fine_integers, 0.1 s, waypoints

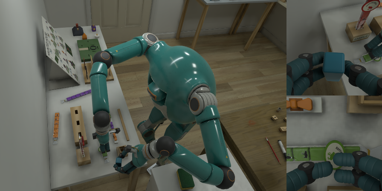R 510 103 39, -1 -1 -100, 15 99 -1, 0, tips 0 -11 129, 12 7 130, -12 7 130. L 509 271 172, 59 -38 -71, -54 -84 0, 17, tips 0 17 145, 12 -18 147, -12 -18 146. Base. Camera 714 620 1040, -42 -53 -74, -85 51 11
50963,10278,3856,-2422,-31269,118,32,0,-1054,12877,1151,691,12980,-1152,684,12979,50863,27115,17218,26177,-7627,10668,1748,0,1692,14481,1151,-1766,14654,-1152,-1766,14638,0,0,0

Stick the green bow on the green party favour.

49943,8558,5856,1954,-31313,128,3053,0,-2491,13113,1152,2391,13080,-1151,2384,13079,50903,27149,17168,26181,-7628,10663,276,0,-975,13123,1152,577,13721,-1151,617,13647,-5,-9,0
